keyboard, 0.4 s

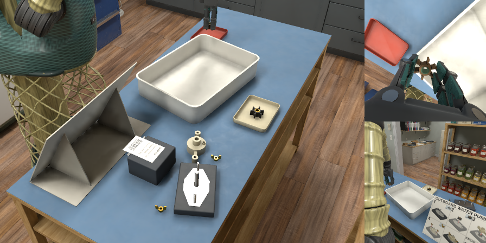R 124 815 1559, 0 100 -1, -14 -1 -99, 45. Base. Camera 989, 0 67 75, 100 0 0

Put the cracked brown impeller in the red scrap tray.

> d12 f1 w107 q4 x10
